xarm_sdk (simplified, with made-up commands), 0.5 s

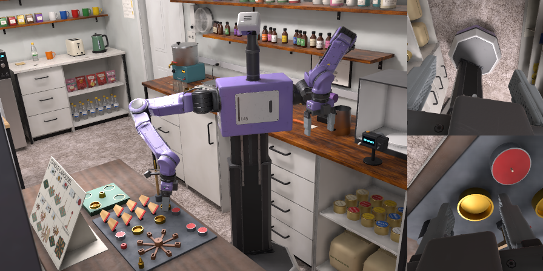R 322 -451 33, -2 -15 -99, 100 -9 -1, 58. L 424 183 357, 0 0 -100, 25 -97 0, 94. Base. Camera 1908 -370 987, -92 6 -38, 9 99 -7
right.set_servo_cartesian([322.1, -450.7, 33.3, -179.6, 8.9, 84.8])
right.set_gripper_position(527)
left.set_servo_cartesian([424.1, 183.1, 357.3, -180.0, 0.2, 14.4])
left.set_gripper_position(850)
base.move(0.0, 0.0, 0.0)

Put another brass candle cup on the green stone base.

right.set_servo_cartesian([322.2, -450.4, 29.9, -179.6, 8.9, 84.8])
right.set_gripper_position(355)
left.set_servo_cartesian([424.0, 183.3, 357.3, -180.0, 0.2, 14.4])
